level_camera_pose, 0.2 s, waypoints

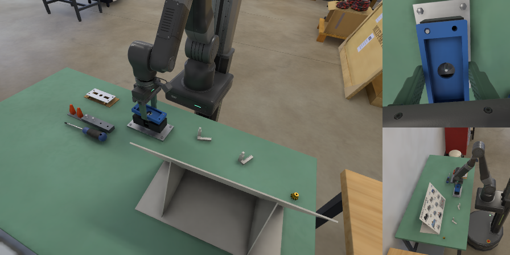R -124 523 587, 0 100 -1, -43 -1 -90, 55. Base. Camera 612, 5 71 70, 100 -7 0
R469631397500600499457499410055 B500500500

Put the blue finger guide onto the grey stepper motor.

R469631397504600498458500409045 B500499500
